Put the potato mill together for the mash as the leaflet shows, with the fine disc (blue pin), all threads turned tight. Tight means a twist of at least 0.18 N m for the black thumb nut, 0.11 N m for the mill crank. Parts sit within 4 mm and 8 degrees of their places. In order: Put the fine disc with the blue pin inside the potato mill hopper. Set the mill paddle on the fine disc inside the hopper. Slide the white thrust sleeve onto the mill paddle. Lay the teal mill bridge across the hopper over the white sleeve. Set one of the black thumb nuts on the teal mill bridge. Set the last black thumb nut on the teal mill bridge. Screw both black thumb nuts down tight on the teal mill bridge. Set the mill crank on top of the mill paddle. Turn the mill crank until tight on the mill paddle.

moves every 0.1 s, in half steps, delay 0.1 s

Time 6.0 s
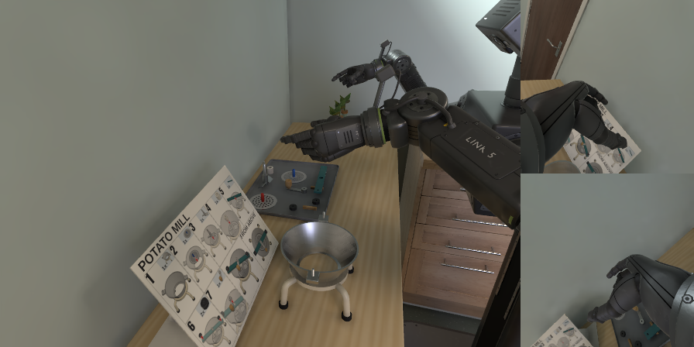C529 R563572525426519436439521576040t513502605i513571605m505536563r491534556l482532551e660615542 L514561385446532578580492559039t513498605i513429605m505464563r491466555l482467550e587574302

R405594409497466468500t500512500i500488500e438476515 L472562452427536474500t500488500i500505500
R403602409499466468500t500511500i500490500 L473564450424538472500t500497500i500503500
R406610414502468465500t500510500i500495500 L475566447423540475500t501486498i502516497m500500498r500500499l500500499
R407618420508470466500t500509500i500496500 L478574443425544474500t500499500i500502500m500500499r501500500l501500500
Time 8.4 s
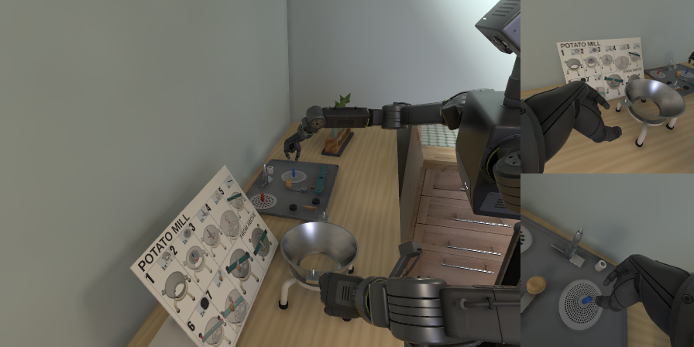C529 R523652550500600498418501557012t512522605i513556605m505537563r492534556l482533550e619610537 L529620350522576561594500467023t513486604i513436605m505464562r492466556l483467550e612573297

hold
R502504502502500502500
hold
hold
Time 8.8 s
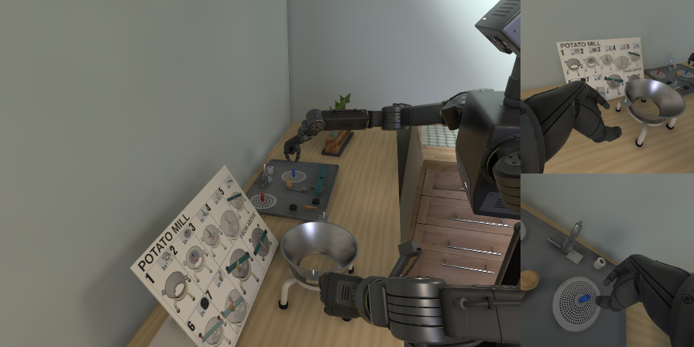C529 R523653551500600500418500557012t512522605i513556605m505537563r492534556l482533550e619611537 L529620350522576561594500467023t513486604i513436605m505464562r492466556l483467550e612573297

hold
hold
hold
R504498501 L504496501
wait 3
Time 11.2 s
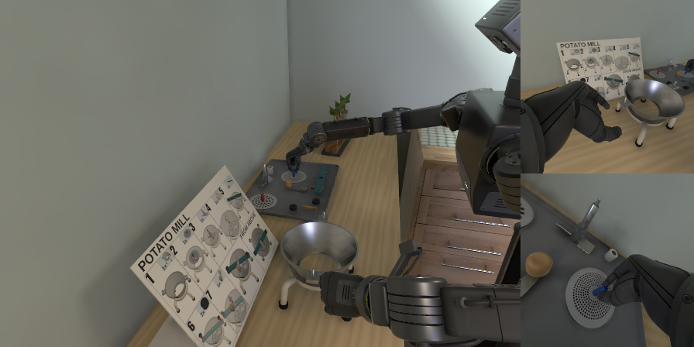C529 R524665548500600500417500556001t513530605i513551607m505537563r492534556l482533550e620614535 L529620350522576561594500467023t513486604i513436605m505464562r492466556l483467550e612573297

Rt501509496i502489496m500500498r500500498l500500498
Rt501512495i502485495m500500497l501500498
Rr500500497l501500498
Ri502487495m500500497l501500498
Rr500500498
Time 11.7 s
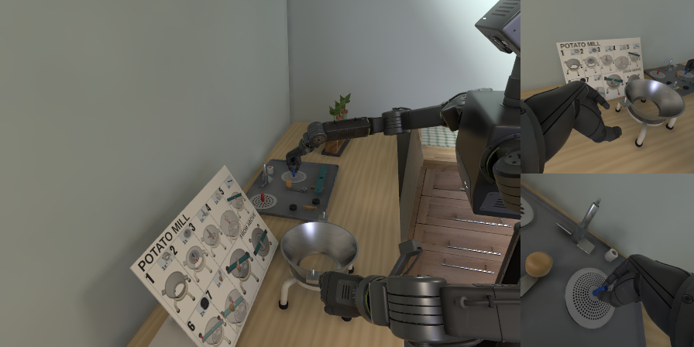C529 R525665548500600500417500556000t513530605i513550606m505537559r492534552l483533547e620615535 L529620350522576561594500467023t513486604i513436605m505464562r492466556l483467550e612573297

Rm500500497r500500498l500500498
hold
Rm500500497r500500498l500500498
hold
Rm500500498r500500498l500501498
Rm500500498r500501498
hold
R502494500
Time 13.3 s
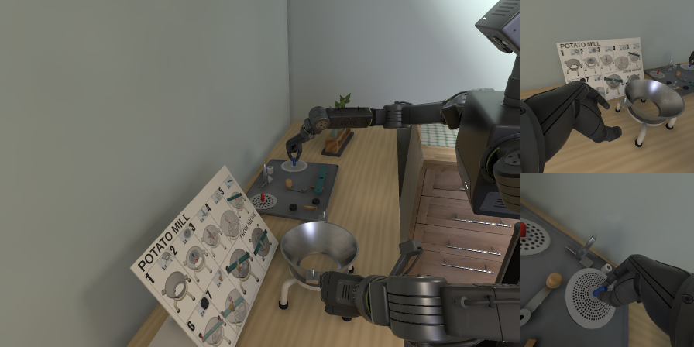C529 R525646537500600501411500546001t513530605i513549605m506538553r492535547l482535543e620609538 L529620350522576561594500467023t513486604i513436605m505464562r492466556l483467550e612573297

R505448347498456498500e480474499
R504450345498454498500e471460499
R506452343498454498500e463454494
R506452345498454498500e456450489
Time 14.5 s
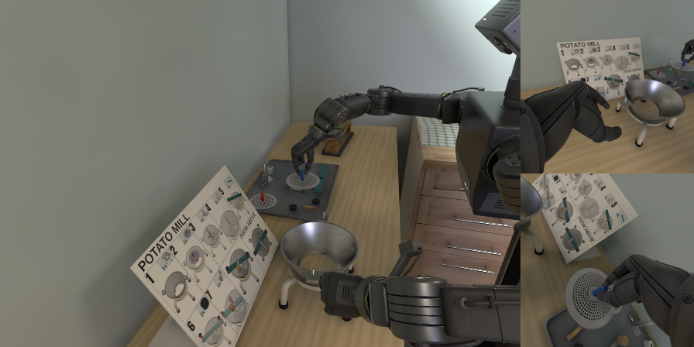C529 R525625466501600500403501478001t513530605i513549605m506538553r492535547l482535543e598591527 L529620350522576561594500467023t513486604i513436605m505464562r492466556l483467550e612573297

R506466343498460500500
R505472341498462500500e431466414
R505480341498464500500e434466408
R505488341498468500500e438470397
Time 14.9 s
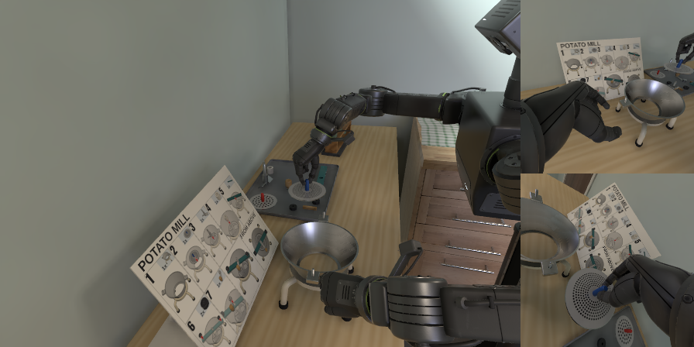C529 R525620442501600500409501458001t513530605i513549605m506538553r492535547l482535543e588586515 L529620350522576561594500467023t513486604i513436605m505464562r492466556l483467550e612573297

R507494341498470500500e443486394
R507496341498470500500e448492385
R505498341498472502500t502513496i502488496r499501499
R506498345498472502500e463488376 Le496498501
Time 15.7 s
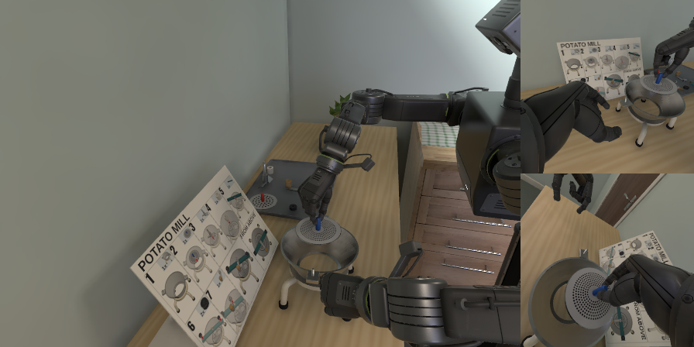C529 R526621400501600500424501436001t513531605i513550606m506538553r491536547l482535543e576581484 L529620350522576561594500467023t513486604i513436605m505464562r492466556l483467550e612572297

hold
hold
hold
R504498501500500502500
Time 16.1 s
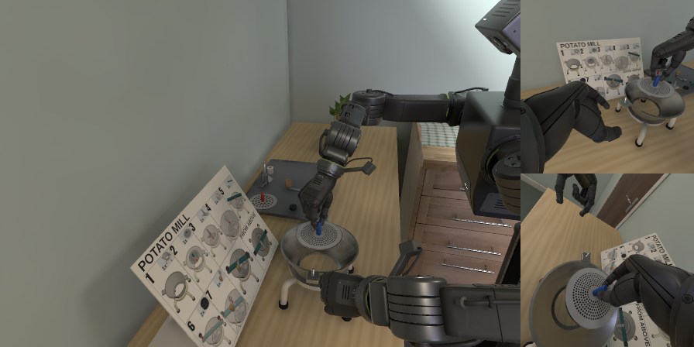C529 R526622399501600499424501435001t513531605i513550606m506538553r491536547l482535543e575581483 L529620350522576561594500467023t513486604i513436605m505464562r492466556l483467550e612572297

hold
hold
hold
hold
hold
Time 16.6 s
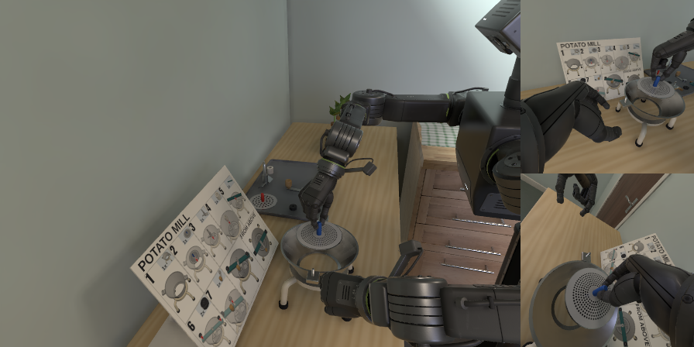C529 R526622399501600500424500435001t513531605i513550606m506538553r491536547l482535543e575581484 L529620350522576561594500467023t513486604i513436605m505464562r492466556l483467550e612572297

R503522504498500500500
R503546508
R503570508496500501500
R503582508
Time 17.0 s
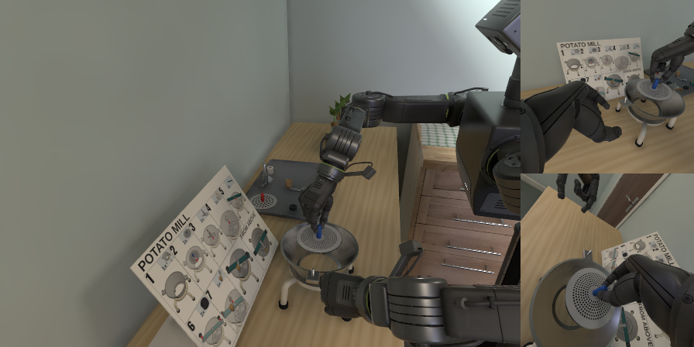C529 R526627400501600499424500435001t513531605i513550606m506538553r491536547l482535543e576585485 L529620350522576561594500467023t513486604i513436605m505464562r492466556l483467550e612572297

R505588503
R504586501
R504576501
R504560501
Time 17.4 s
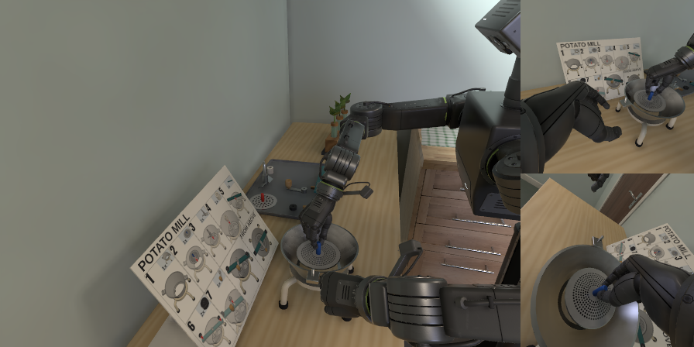C529 R526640400500600498424499435001t513531605i513550606m506538553r491536547l482535543e576593485 L529620350522576561594500467023t513486604i513436605m505464562r492466556l483467550e612572297

R502544502e505538495
R502528502e505536495 Le500508498
R502518502
R504512501
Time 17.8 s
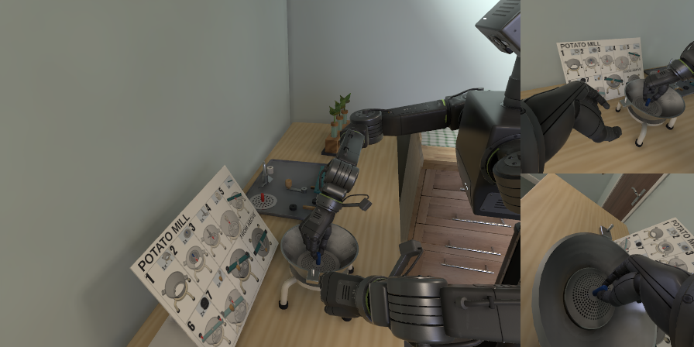C529 R526647400501600498424499435001t513531605i513550606m506538553r491536547l482535543e577598484 L529620350522576561594500467023t513486604i513436605m505464562r492466556l483467550e612573297

R502508502
hold
hold
hold
Rt501506498i501493498
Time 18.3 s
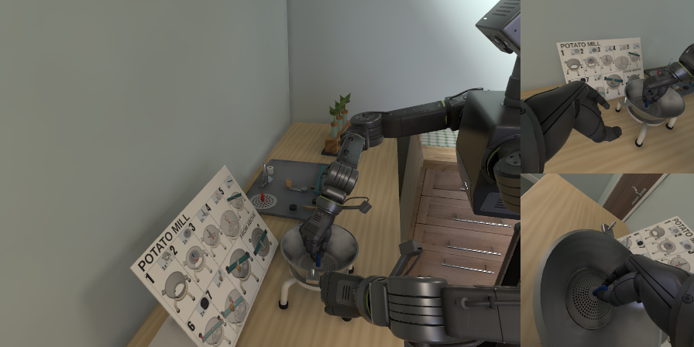C529 R526648400500600498424499435003t513529605i513551606m506538553r491536547l482535543e577599484 L529620350522576561594500467023t513486604i513436605m505464562r492466556l483467550e612573297

Rt500499500i500499500
Ri500501500
Rt500499500i500502500
Rt500498500i500502500
Rt500497500i500503500
Rt500493500i500505500m500498503r500499503l500499503
Rm500499503l500499502
Rt500496500m500499506r500498506l501498505
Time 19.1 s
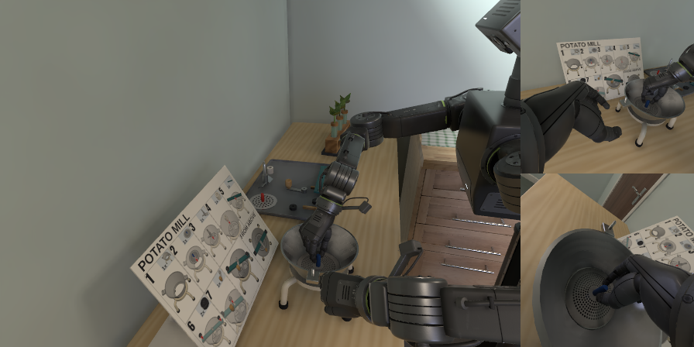C529 R526648400500600498424499435009t513524605i513556606m506537554r491535548l481535544e577599484 L529620350522576561594500467023t513486604i513436605m505464562r492466556l483467550e612573297

Rm500500505r500500503l500499503
Ri500499499m500500505r500500503l500500503
Rm500500504l500500501
Rm500500502r500500502l501500501
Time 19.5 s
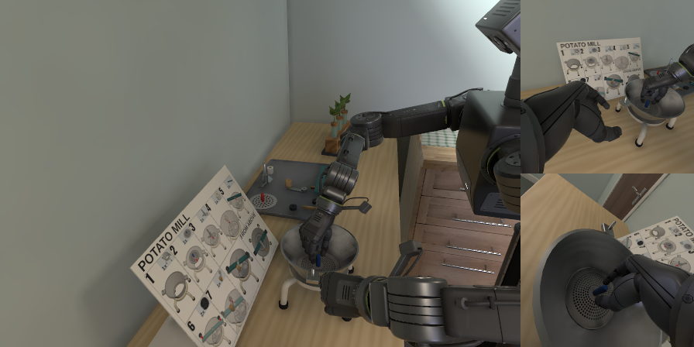C529 R526648400500600498424499435012t513522605i513557605m506536561r491535553l481534548e577599484 L529620350522576561594500467023t513486604i513436605m505464562r492466556l483467550e612573297

Ri499500500
R504486501l500500501
R504462501
R502430502r500499501
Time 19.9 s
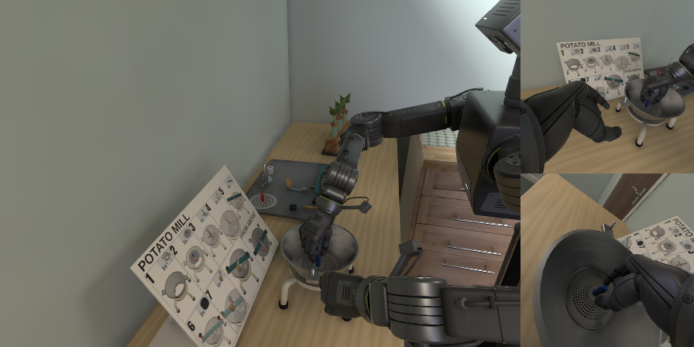C529 R526646400500600498424499435012t513522605i512557605m506536562r491535554l482533549e577599485 L529620350522576561594500467023t513486604i513436605m505464562r492466556l483467550e612573297

R502398502
R499386518498504498500t500499500i500501500
R492390548491510495500
R482416588483520493500e514472573
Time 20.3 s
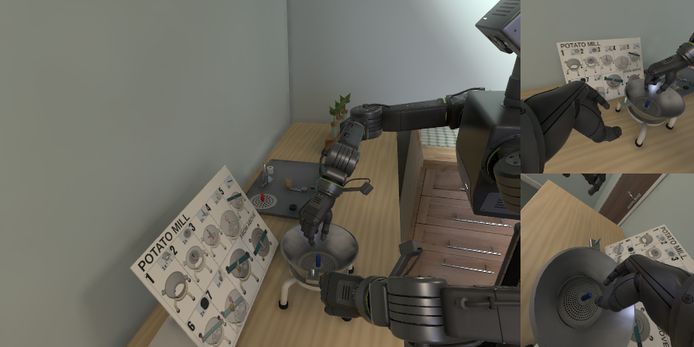C529 R526631402501600497423499437013t513521605i512557605m506536562r491534555l482533549e576591487 L529620350522576561594500467023t513486604i513436605m505464562r492466556l483467550e612573297

R473452628474528488500e530498604
R468482656469534485500
R464500670467538483500
R463508677465540484500
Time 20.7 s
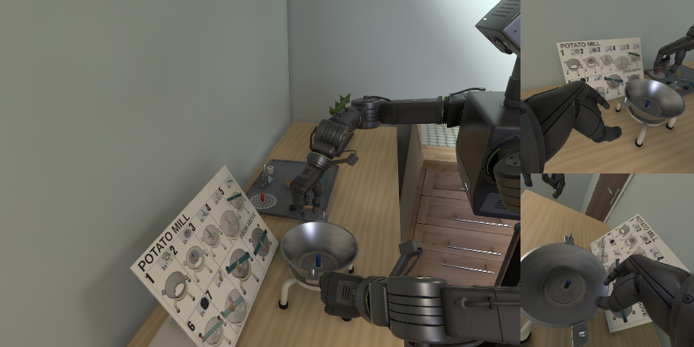C529 R521625422506598481413496450014t513521605i512558605m506536562r491534555l482533549e582592504 L529620350522576561594500467023t513486604i513436605m505464562r492466556l483467550e612573297

R463512677467542483500
R463512677469542485500e566530590
R463512677473542486500e562520577
R463512677482542489500e555512564
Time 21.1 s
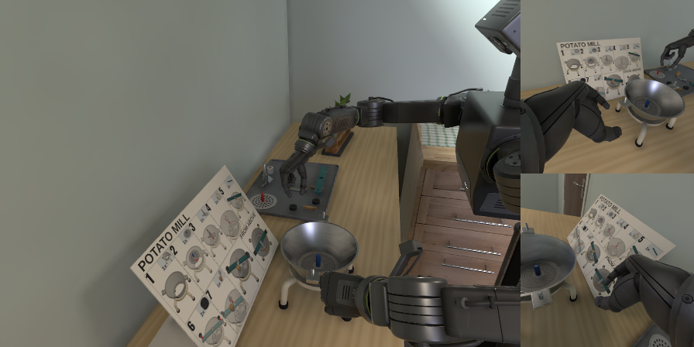C529 R515627448508593463404496471014t513521605i512558605m506536562r491534555l482533549e592598519 L529620350522576561594500467023t513486604i513436605m505464562r492466556l483467550e612573297

R465512676488542490500e547504553
R465512674496542490500e535494541
R464510672505542491500
R464510670515542491500
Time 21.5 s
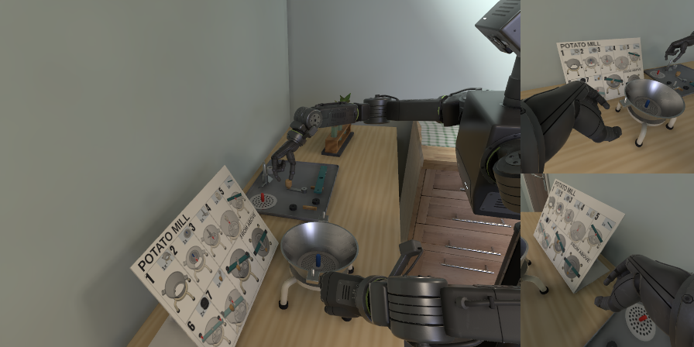C529 R509629475504591458400501493014t513521605i512557605m506536562r491534555l482533549e599598526 L529620350522576561594500467023t513486604i513436605m505464562r492466556l483467550e612573297

R466508668523542494500
R466508668531542493500
R466508668535542494500
R464508668539542493500
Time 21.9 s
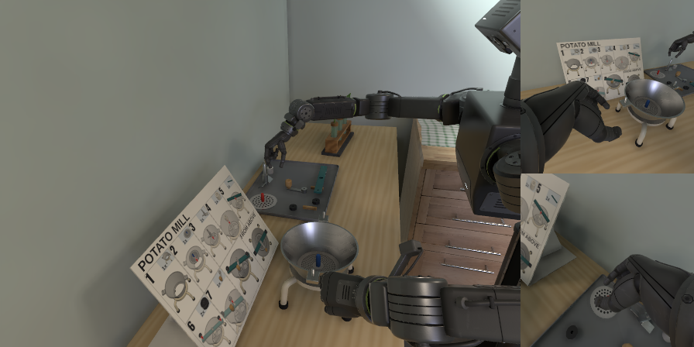C529 R503631501500595469401505515014t513521605i512558605m506536562r491534555l482533549e600595528 L529620350522576561594500467023t513486604i513436605m505464562r492466556l483467550e612573297

R463508666542540495500
R463510663541540493500
R464516660541540493500
R471524631535534494500
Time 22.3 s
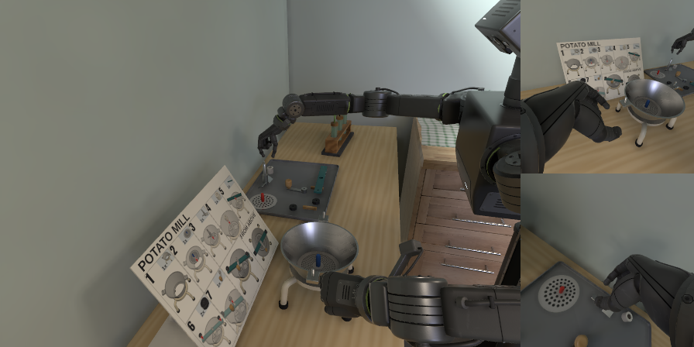C529 R497633527499599489407503536014t513521605i512558605m506536562r491534555l482533549e595591523 L529620350522576561594500467023t513486604i513436605m505464562r492466556l483467550e612573297

R482536586
R493534544
R499524516508504501500
L504498501
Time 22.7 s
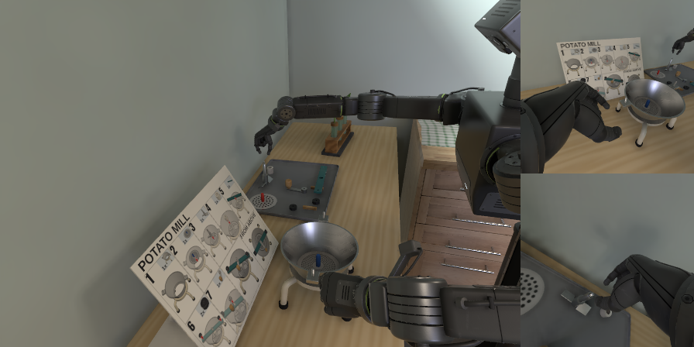C529 R494638538501600499411501545014t513521605i512558605m506536562r491534555l482533549e590592518 L529620350522576561594500467023t513486604i513436605m505464562r492466556l483467550e612573297

R502504502
hold
hold
hold
R504520499
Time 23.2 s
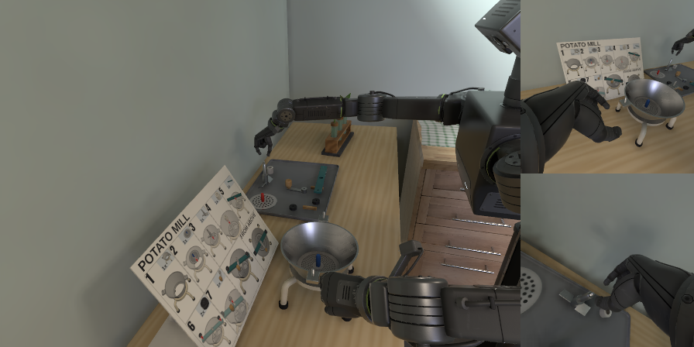C529 R494639538500600500411500545014t513521605i512558605m506536562r491534555l482533549e590592518 L529620350522576561594500467023t513486604i513436605m505464562r492466556l483467550e612573297

R504542499
R502562500e495524483
R502568500e490526479
R502560500
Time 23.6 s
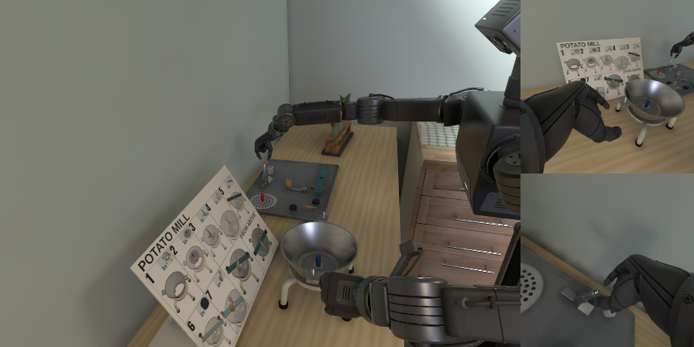C529 R494646538500600500411500545014t513521605i512558605m506536562r491534555l482533549e589595516 L529620350522576561594500467023t513486604i513436605m505464562r492466556l483467550e612573297

R504548499
R504528501
hold
hold
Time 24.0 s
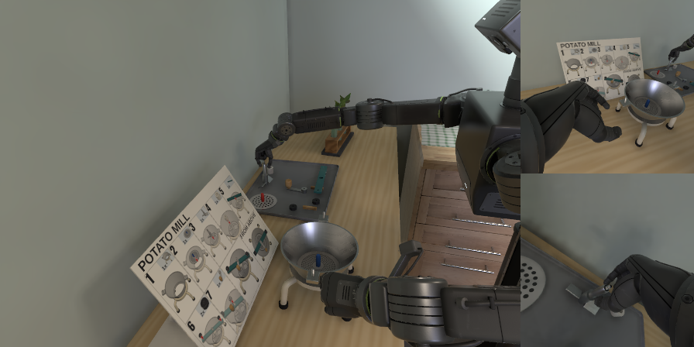C529 R494652538500600500411500545014t513521605i512558605m506536562r491534555l482533549e589598514 L529620350522576561594500467023t513486604i513436605m505464562r492466556l483467550e612573297

Rt500504500i500497500l501499501
Rt500507500i500495500
hold
Rt500506500i501495500
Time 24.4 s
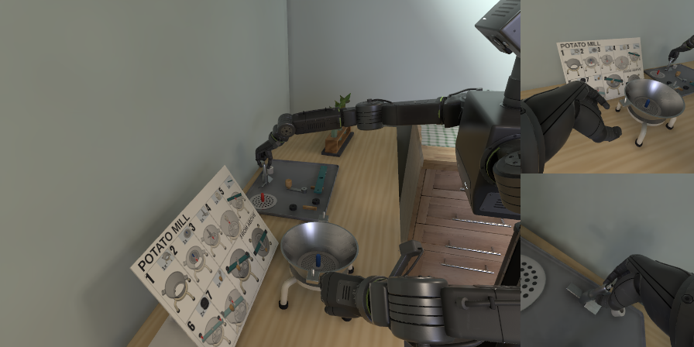C529 R494653538500600500411500545006t513526605i513554605m506536562r491534555l482532550e589598514 L529620350522576561594500467023t513486604i513436605m505464562r492466556l483467550e612573297

Rt500506500i501495500
Rt500504500i501495500
Rt500505498i500496499
Rt501509496i501492497m500500499r500500498l500501498
Rt501513495i502488495m500500497l501500498
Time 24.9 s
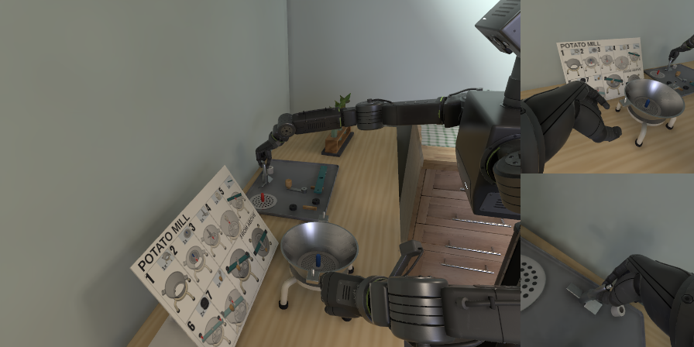C529 R494652538500600500411500545002t513529605i513551606m506536562r491534555l482533550e589598514 L529620350522576561594500467023t513486604i513436605m505464562r492466556l483467550e612573297

Rr500500497l501500498
R504498499t501513496i502488496m500500497l501500498
Rm500500497r500500498
Rr500500498l500500498
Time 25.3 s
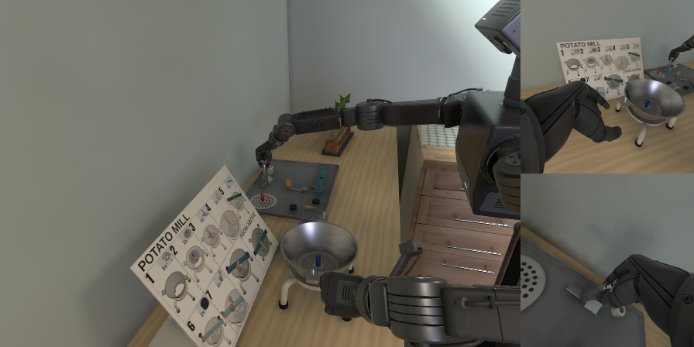C529 R494653538500600500411500545002t513529604i513551605m506537558r492534552l483533547e589598514 L529620350522576561594500467023t513486604i513436605m505464562r492466556l483467550e612573297

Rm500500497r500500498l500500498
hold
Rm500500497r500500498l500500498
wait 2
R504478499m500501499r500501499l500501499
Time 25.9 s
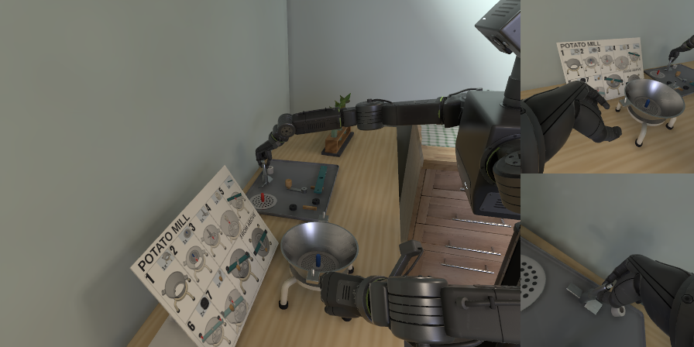C529 R494653538500600500411500545001t513530604i513551605m506537554r492533549l482533544e589598514 L529620350522576561594500467023t513486604i513436605m505464562r492466556l483467550e612573297

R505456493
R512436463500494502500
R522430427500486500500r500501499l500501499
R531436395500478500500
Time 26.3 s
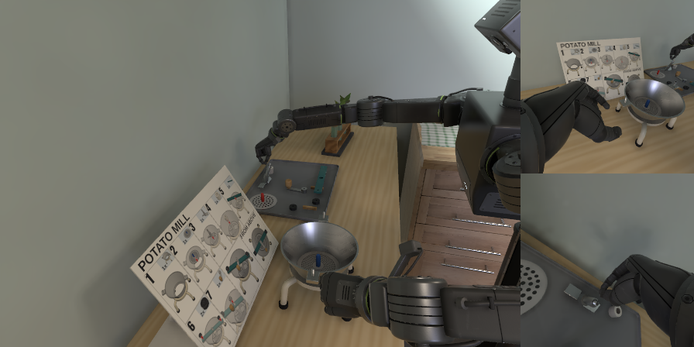C529 R495645534500600501410499543000t513536603i514544604m506538553r492534548l482534543e592595519 L529620350522576561594500467023t513486604i513436605m505464562r492466556l483467550e612573297

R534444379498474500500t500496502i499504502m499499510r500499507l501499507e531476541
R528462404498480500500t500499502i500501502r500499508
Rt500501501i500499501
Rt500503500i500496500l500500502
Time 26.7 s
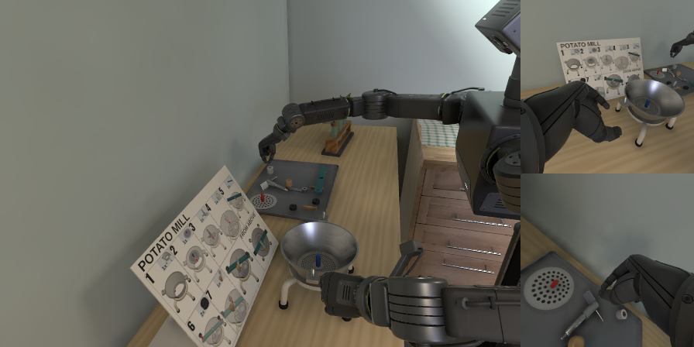C529 R499638518499600501406499533000t513534605i514546606m505536562r492534555l482533550e596592525 L529620350522576561594500467023t513486604i513436605m505464562r492466556l483467550e612573297

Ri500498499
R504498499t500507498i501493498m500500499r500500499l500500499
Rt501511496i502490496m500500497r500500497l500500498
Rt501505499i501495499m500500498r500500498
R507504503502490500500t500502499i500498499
